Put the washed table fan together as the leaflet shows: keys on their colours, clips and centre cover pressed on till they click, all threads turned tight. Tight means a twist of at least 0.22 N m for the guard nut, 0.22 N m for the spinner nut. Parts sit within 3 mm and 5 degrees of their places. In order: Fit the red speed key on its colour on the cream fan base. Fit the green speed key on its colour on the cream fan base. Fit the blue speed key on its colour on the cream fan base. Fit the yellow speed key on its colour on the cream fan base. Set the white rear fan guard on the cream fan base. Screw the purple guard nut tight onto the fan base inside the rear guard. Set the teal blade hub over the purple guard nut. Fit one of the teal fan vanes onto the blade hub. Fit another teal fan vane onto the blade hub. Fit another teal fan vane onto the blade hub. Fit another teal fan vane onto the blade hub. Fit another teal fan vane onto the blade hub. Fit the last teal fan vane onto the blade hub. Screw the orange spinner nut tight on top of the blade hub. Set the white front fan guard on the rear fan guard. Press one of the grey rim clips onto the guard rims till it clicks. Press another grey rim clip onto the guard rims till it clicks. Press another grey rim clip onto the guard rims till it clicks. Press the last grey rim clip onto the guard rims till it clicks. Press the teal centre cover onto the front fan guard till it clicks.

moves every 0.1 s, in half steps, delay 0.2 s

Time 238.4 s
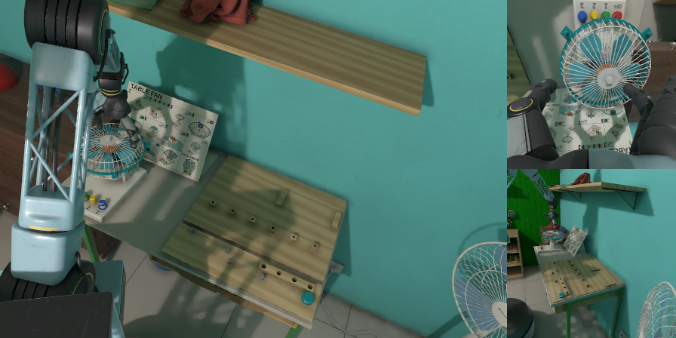C546 R410719491494600503412493547118t500426676i530625657m500567678r470625657e429577399

R559498460499508499500t500508500m500489500
R559502460499508499500t500509500m500489500
R559506460499508499500t500509500m500489500
R559512460499508499500t500509500m500488500
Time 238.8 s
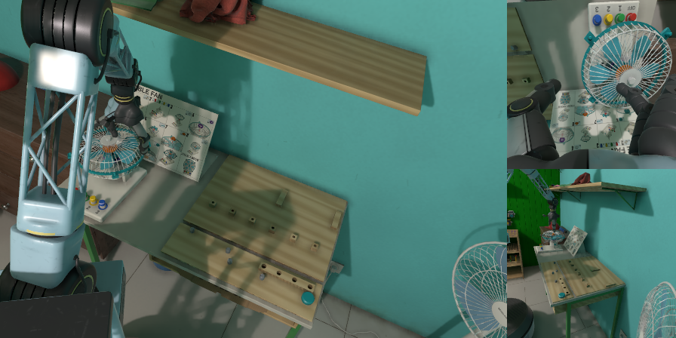C546 R422719482494600503414494551096t500434676i530625657m500553678r470625657e433574393

R556518460499508499500t500509500m500488500
R555522461499510499500t500509500m500488500
R553526462499510499500t500509500m500488500
R553528462499508499500t500509500m500488500
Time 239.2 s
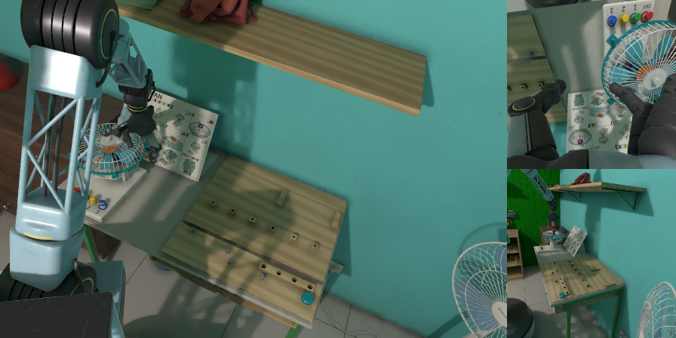C546 R435722473495600502418495557070t500445676i530625657m500538678r470625657e436572389

R552534464499508499500t500510500m500494500
R550538465499510499500t500512500m500495500
R548540468499510499500t500512500
R548542468499510499500t500512500
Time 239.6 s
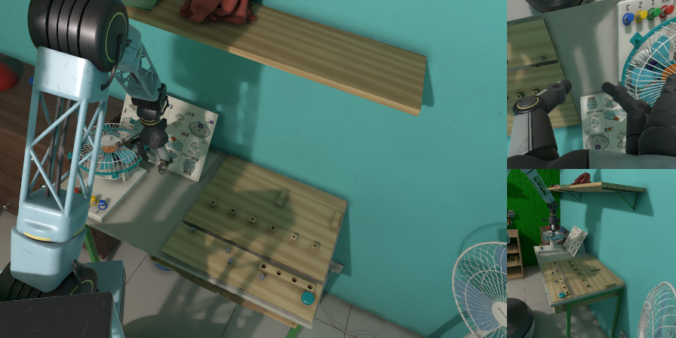C546 R445729466496600502422496562049t500456676i530625657m500528678r470625657e440573389

R545546468499508499500t500512500
R545546468499508499500t500503499m500495499r500499501
R542548468499508499500t500509497i500497502m500484495r500495504
R542550471501510499500t500503500i500500499m500501500r500501500
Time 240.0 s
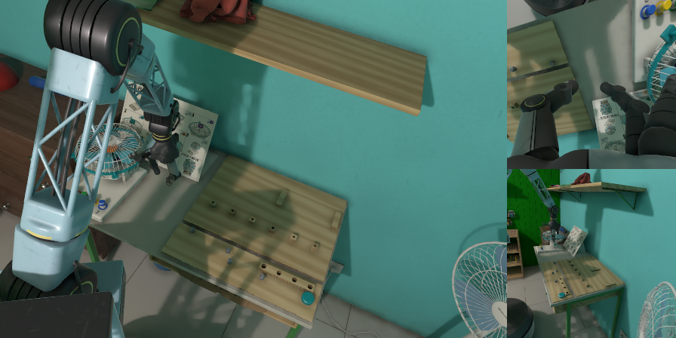C546 R455738460496600501426497567034t500468676i530625657m500525678r470624657e445575392

R541550473501510499500t500505499i500499500m500497499r500501500
R539550471499508499500t500501501i500503498m500509502r500503498
R541550473499508499500i500502499m500505501
R541552473499508499500
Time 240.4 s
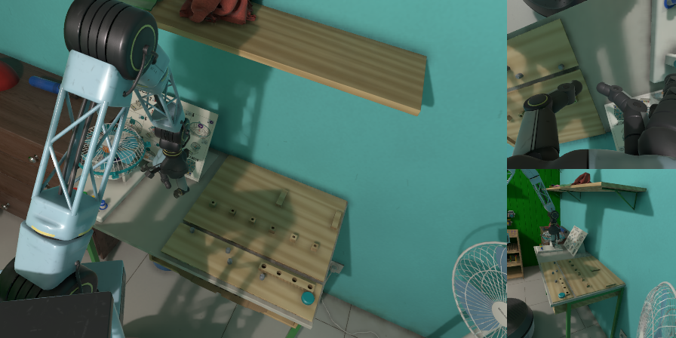C546 R462747454497600501430497571025t500472675i530623658m500520677r470625657e450579396

R538548473500508497500
R535546473499506499500
R532542476500506500500
R532540478500506500500
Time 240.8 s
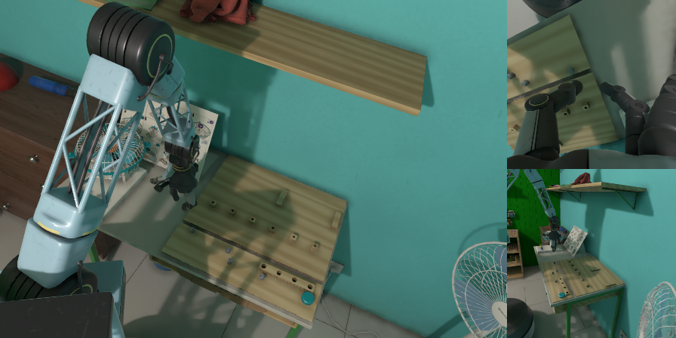C546 R471758448498600500434498575030t500472676i530624657m500525678r470625657e456585400

R527536481500506497500
R521534484500506497500
R520530486499506499500
R518528487
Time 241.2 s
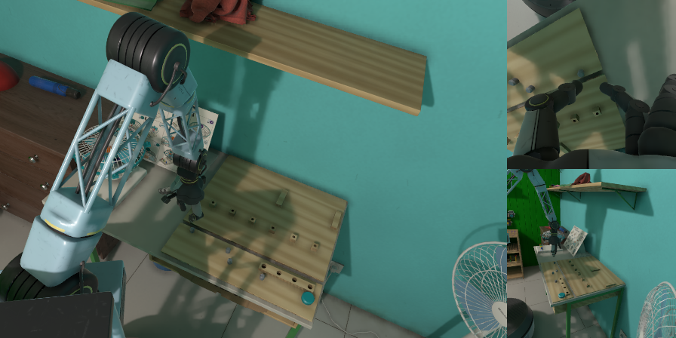C546 R476765445498600500437499577030t500472676i530624657m500525678r470625657e461589404

R514524491500502500500
R508522494500502500500
R507518496
R503514497
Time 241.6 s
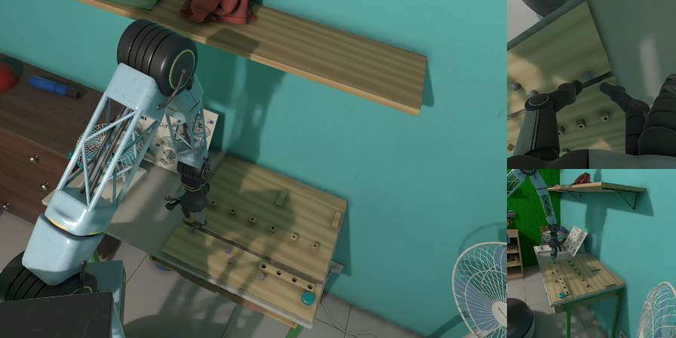C546 R479771442498600500439499579030t500472676i530624657m500525678r470625657e465593406

R501508499
hold
hold
hold
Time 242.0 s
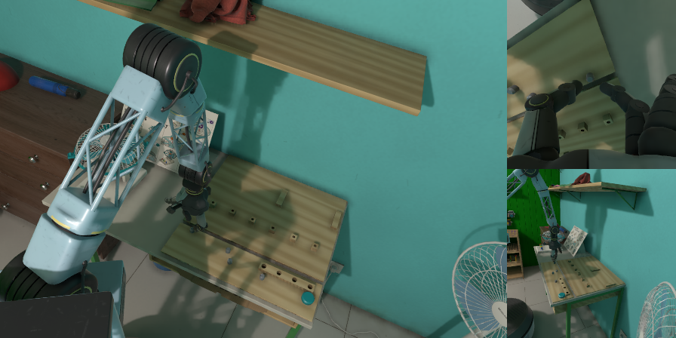C546 R480773442498600500439499579030t500472676i530624657m500525678r470625657e466595408

R497512497501502499500
R497524494
R499532496
R500530500
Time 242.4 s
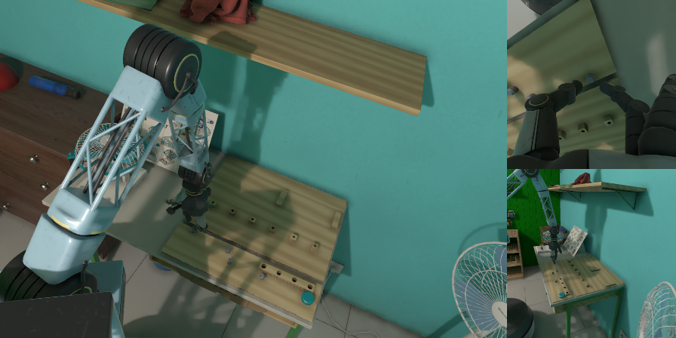C546 R480776441499600500440499580030t500472676i530624657m500525678r470625657e466596409

R500524500
R500520500t500502500m500499500
R500510500t500505500m500496500
R500506500t500508500m500492500
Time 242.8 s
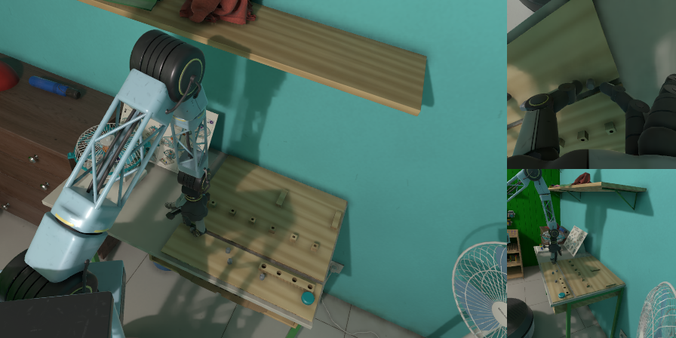C546 R480781441499600500440499580029t500473676i530624657m500525678r470625657e468600413

R500502500t500510500m500490500
R500504500t500503499i500499500m500496499r500499501
Rt500506498i500497503m500492497r500496503
Rt500509496i500493506m500487494r500492507
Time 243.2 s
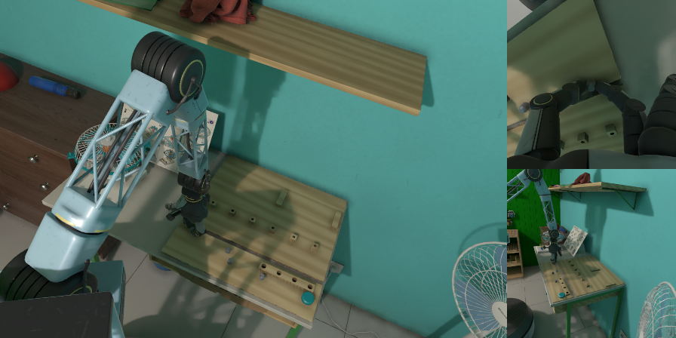C546 R480782441499600500440499580015t500480676i530624658m500518678r470625657e468601413

Rt500509497i500492506m500487495r500493506
Ri500491507r500492506
Ri500492506m500489496r500492506
R500490500i500492505r500492506
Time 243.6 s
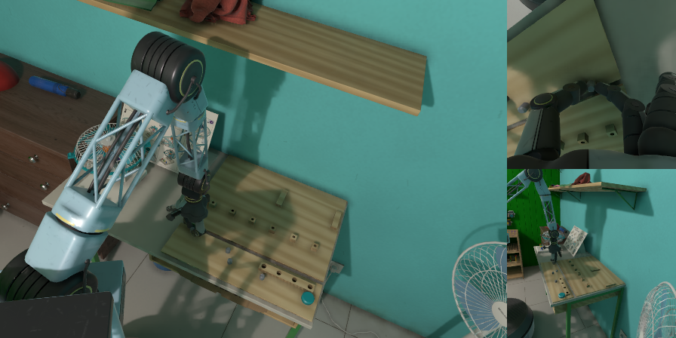C546 R480782441499600500440499580013t500480675i530614666m500516677r470617664e468601413

R500470500i500495503r500492505
R500444500
R499424499500502500500i500495503r500497502
R499404499500504500500i500494503r500495502
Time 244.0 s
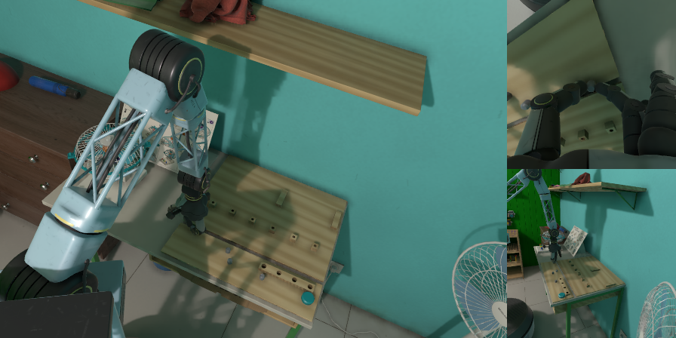C546 R480776441499600500440499580013t500480675i530607670m500516677r470606671e466597410

R500384500500504500500
R500370500500504500500i500496502r500497502
R497362500500506500500i500495502r500495503e439422407
R487362504499506501500
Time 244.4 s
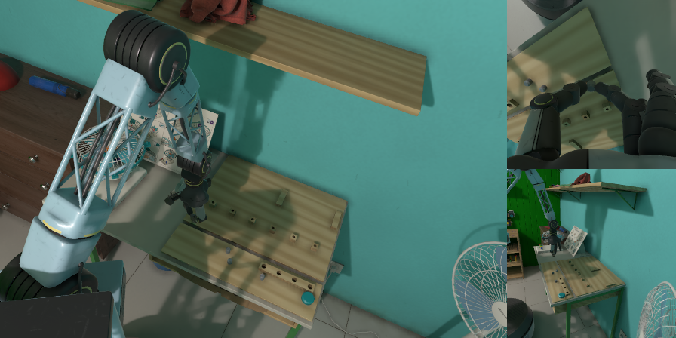C546 R480754441500600501442499581013t500480675i530601674m500516677r470602673e458581394

R470366513499506501500i500496502r500498501
R441386523499506501500
R409416537499508501500i500498501r500500499
R385450547499508501500
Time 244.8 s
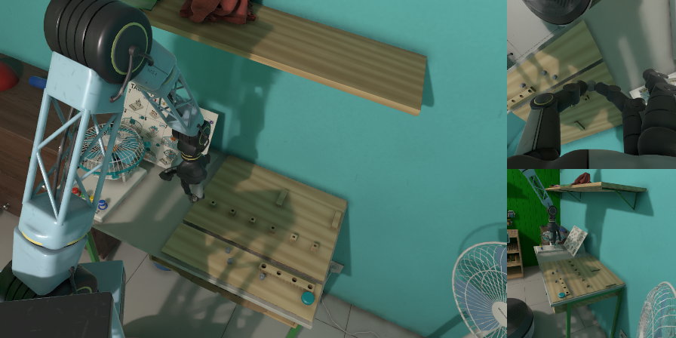C546 R474728443499600502446498584013t500480675i530596676m500516677r470599675e444568377

R373478553499506501500
R369494554500506500500r500497501
R368500553500506500500
R368502553501508501500
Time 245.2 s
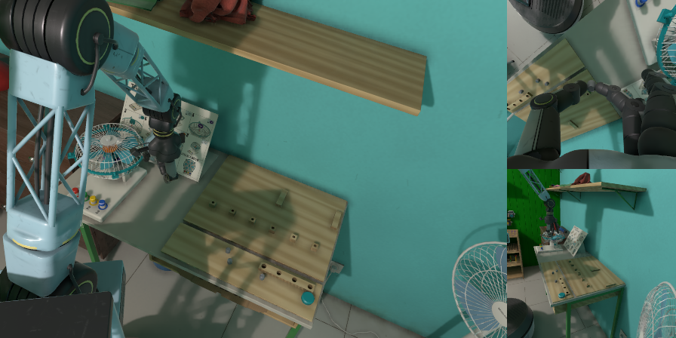C546 R449721453500600501450499587013t500480675i530595676m500516677r470597675e433566376

R368502553500508503500
R369500554501506501500
R368500553501506501500
R369500551501506501500
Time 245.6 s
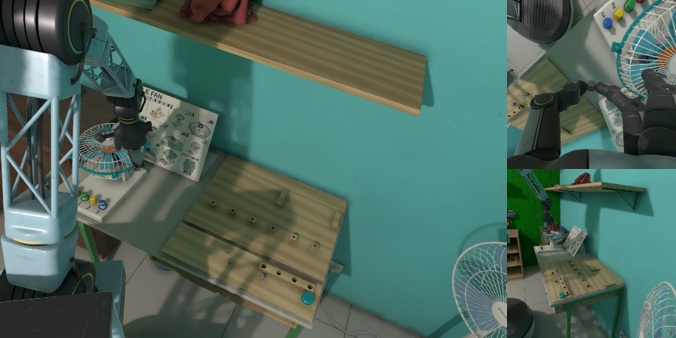C546 R423721464500600501455499589012t500480675i530595676m500516677r470595676e425568384

R369500551501506501500
R372500551501506501500
R376500550501506501500
R386502545501506501500
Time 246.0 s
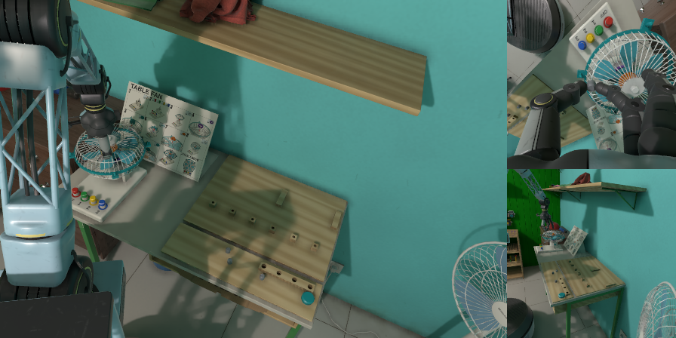C546 R393721476500600501459499591012t500480675i530595676m500516677r470595676e414572392

R396506541501506501500
R410512535501506501500
R424520532501504501500
R442530525501504501500
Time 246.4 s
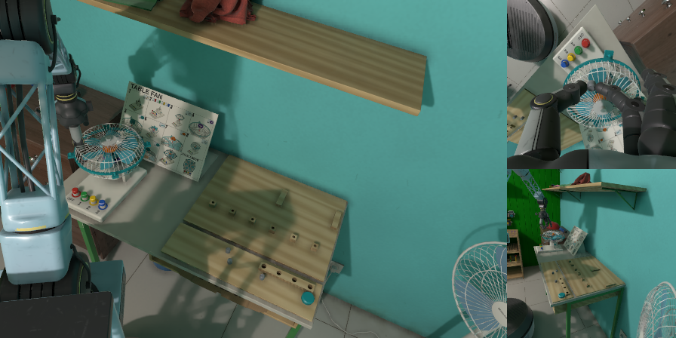C546 R373723484500600501463499593012t500480675i530595676m500516677r470595676e405578400

R458536518
R475538509501502501500
R490534504
R499524501
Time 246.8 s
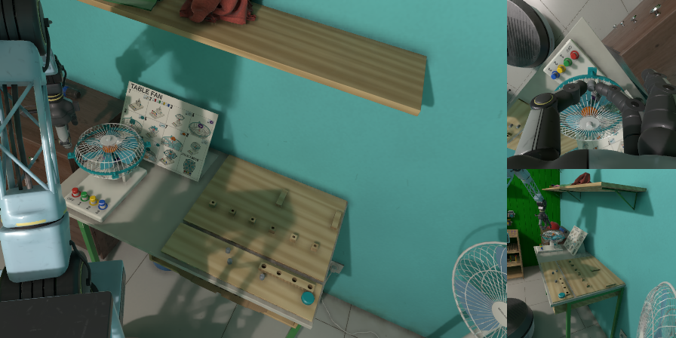C546 R365729487500600502465499594012t500480675i530595676m500516677r470595676e399583406

hold
hold
hold
hold
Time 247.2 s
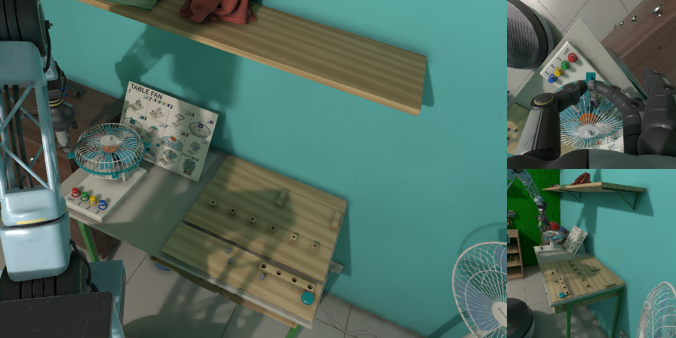C546 R365732487500600502465498594012t500481675i530595676m500516677r470595676e398584408

R503512500
R504524499
R504530499
R501524499501502501500
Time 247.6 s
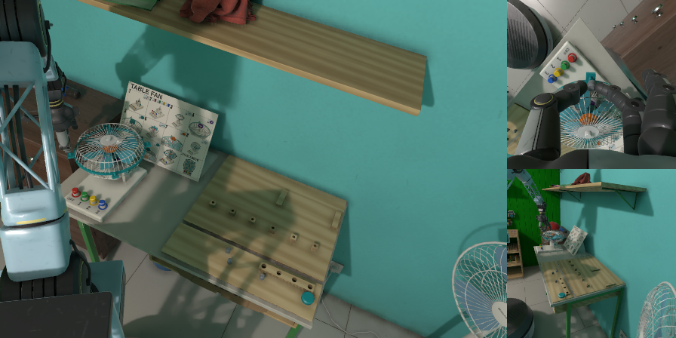C546 R366735487500600502465498594012t500481675i530595676m500516677r470595676e398585409

R500516500
R500512500
hold
R500504500
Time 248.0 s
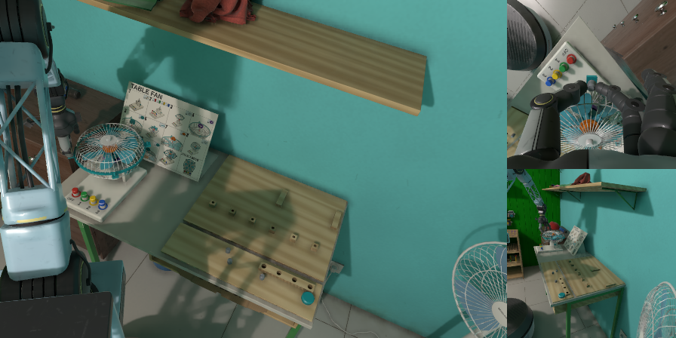C546 R366739487499600503466497594012t500481675i530595676m500516677r470595676e398587411

hold
hold
R501506499497498500500t500518493i500505498m500475489r500504498
R501512496t500530484i500506497m500458475r500505498
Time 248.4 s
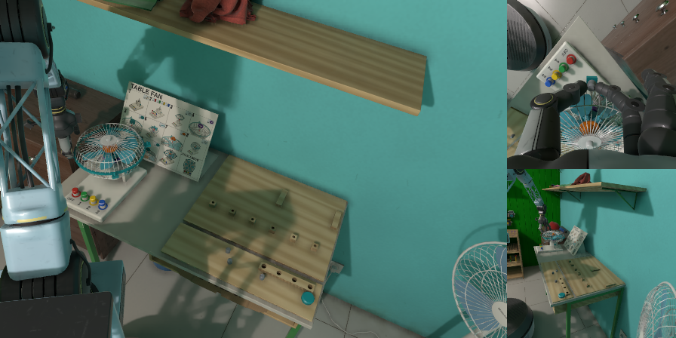C546 R366739487499600502466497594012t500481675i530595676m500516677r470595676e398587411

R501518499t500537478i500503498m500450465r500503499
R500520497t500535479i500499500m500449465r500499501
R503526497i500497501m500448464r500497502
R503528497i500497501r500497501
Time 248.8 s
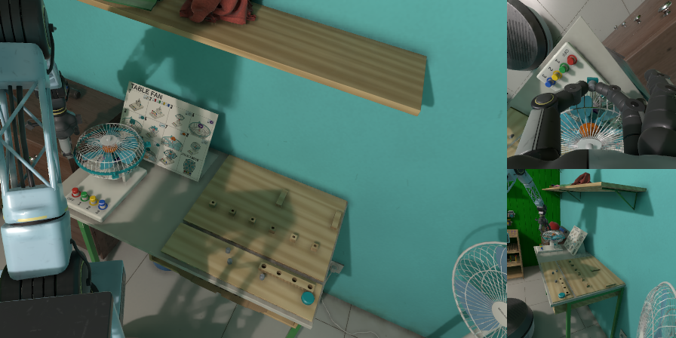C546 R366740487499600502465498594009t500484673i530598674m500516676r470599674e398588412

R503528497i500497501r500497501
R501526499
hold
hold
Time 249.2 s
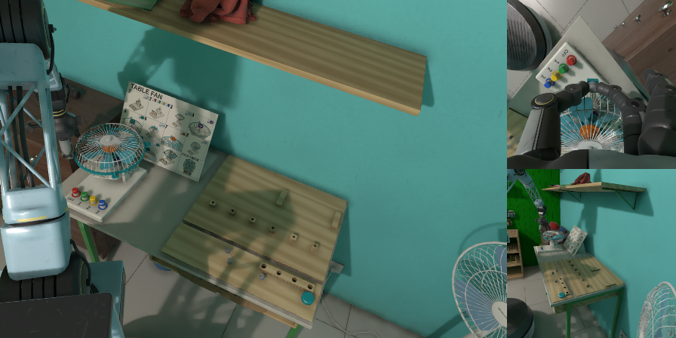C546 R366741487499600502465498594009t500485672i530595676m500518676r470595676e398588412

R500506500
R500492500t500525487m500457475
R500490500t500509497m500483494
R500492500t500500499m500499500
R500494500t500499499m500500499
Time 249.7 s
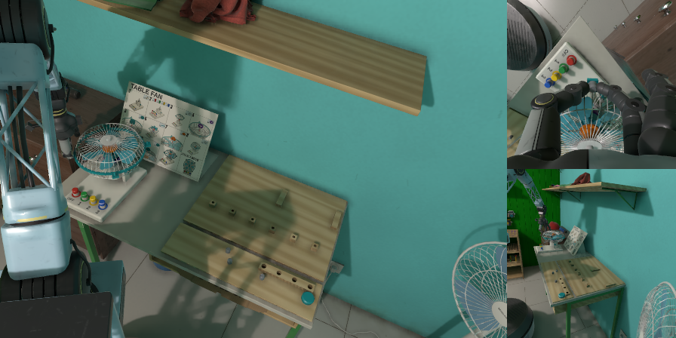C546 R366741487499600502465498594010t500484673i530595676m500518677r470595676e398588412

R500492500t500501499m500497498
R500472500m500497499
R504450499t500499500i500502499m500499499r500502499
R522434486500496500500t500495501i500505498m500505500r500505497
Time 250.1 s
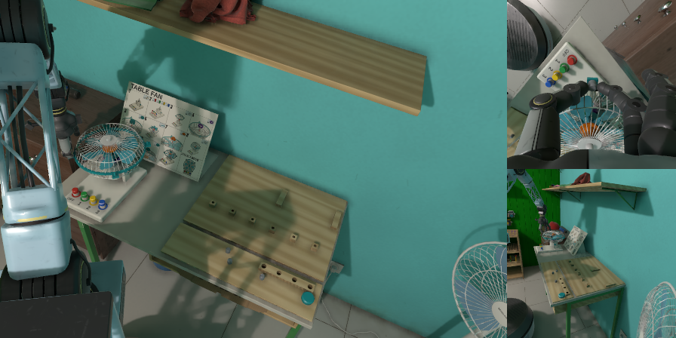C546 R366739487499600501465499594013t500483673i530595676m500519677r470595676e398587411

R546434470500494500500t500492502i500515492m500506500r500516491
R577448449500490500500t500492503i500517491m500506501r500520488
R602468432500488500500t500493502i500516490r500519488
R615482422497488500500i500514490r500512492
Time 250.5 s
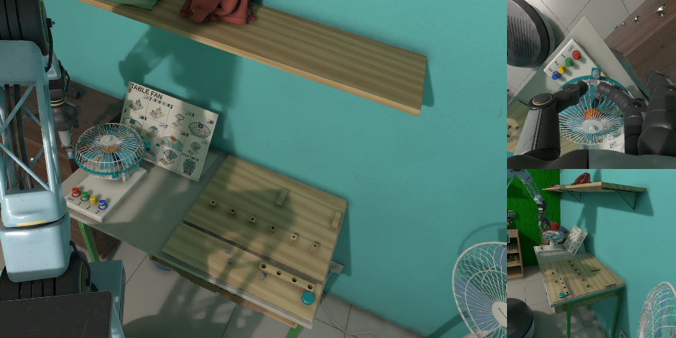C546 R374726481499600502461498592022t500478674i530607669m500523677r470608669e405578400

R619488421497488500500t500497501i500512491r500509493
R619490421499486499500t500498501r500506495
R622494421499484499500m500501500
R623498425499482499500i500501499
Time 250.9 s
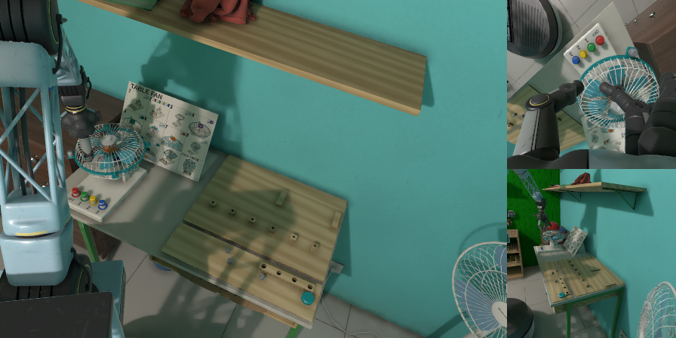C546 R394723467498600502454498589028t500474675i530622659m500525678r470621660e416570387

R625506429497482500500r500501499
R626516433499482499500
R626524436499482499500i500502498
R626532442499482499500
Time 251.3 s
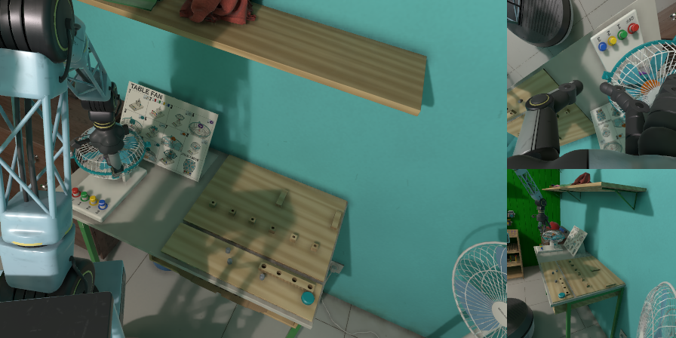C546 R419723452498600501443498582029t500473676i530623659m500526678r470624657e425565376

R628538446497480497500
R628546452499480499500
R625552454499480499500
R624560462499482499500
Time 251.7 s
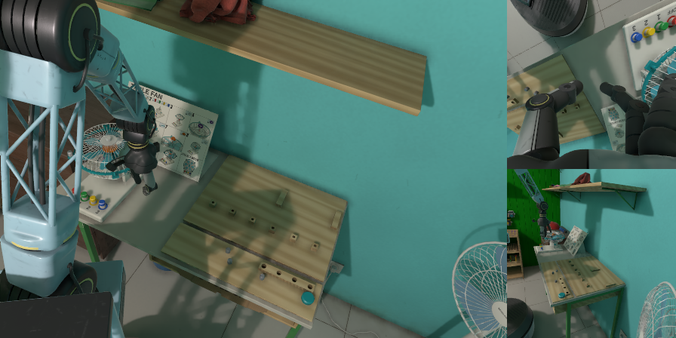C546 R445730441498600501432498574030t500473676i530623659m500526678r470624657e436566375

R623566466500480497500
R623570469500482497500
R621572470500482497500
R616570473500482497500
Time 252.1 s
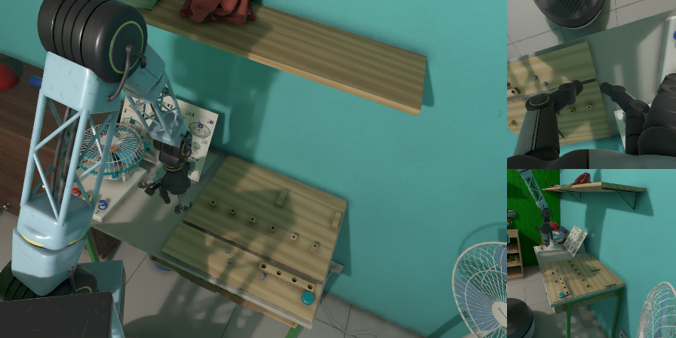C546 R473744432498600500422498562030t500473676i530623659m500526678r470624657e454573382

R610568476500484497500
R600562477500484497500
R592558480501486499500
R579550482501486499500
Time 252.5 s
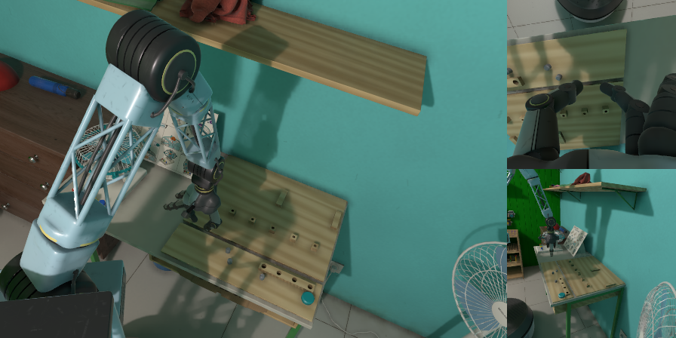C546 R493756427498600499416499554030t500473676i530623659m500526678r470624657e473583386

R569546483500488497500
R554540488500488497500
R542536491500492497500
R528530494501494499500
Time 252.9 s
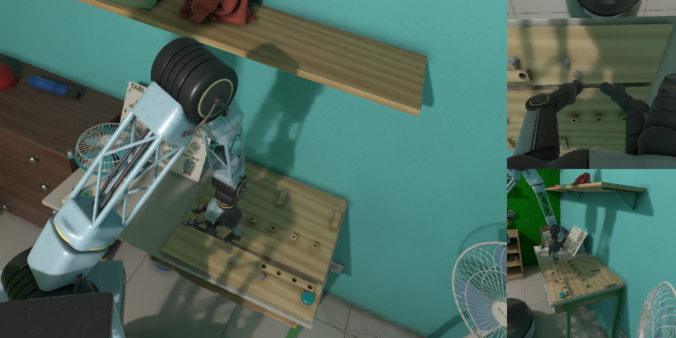C546 R510768423498600499410499544030t500473676i530623659m500526678r470624657e486592386

R517526497
R506516497500500500500
hold
hold
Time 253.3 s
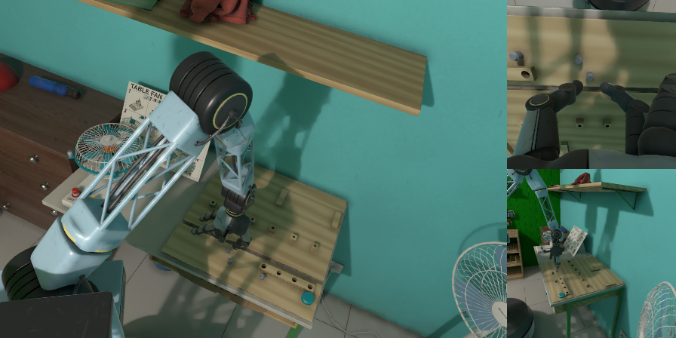C546 R514773422499600500409499542030t500473676i530623659m500526678r470624657e491596387

hold
R499500501
hold
hold
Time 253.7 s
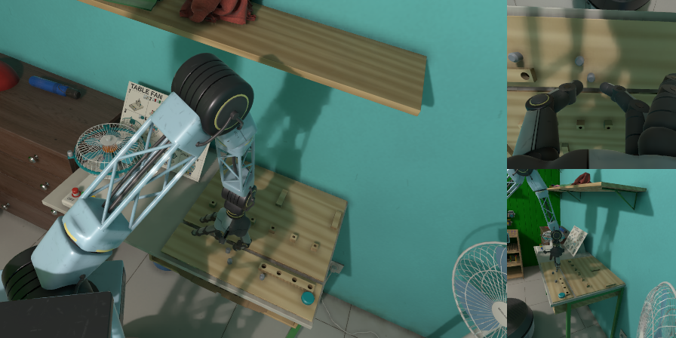C546 R514773422499600500409499542030t500473676i530623659m500526678r470624657e491596387

R499500501
hold
hold
hold
R500512497
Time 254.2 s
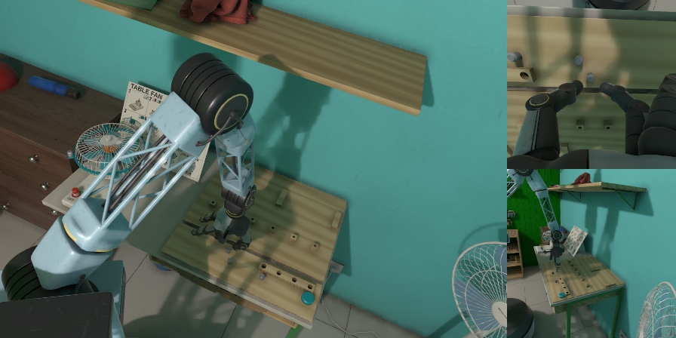C546 R514773423499600500409499542030t500473676i530623659m500526678r470624657e491596388

R501524496
R501532496
R500530497
R499524499
